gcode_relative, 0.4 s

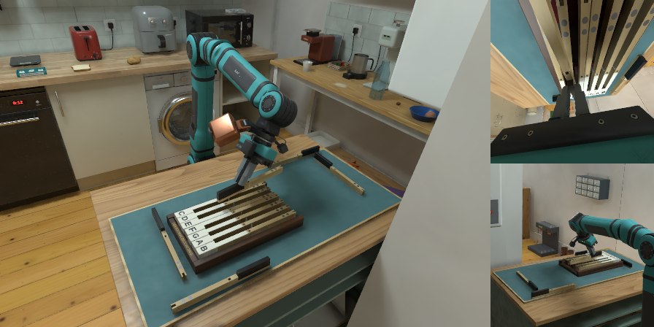R 704 -44 1007, 17 -52 -83, 95 30 1, 10. Camera 1342 -302 1520, -77 33 -55, 36 93 4

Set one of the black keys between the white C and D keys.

G91 G1 X1.2 Y-41.9 Z-10.2 A-0.5 B0.0 C-5.0 S0.0
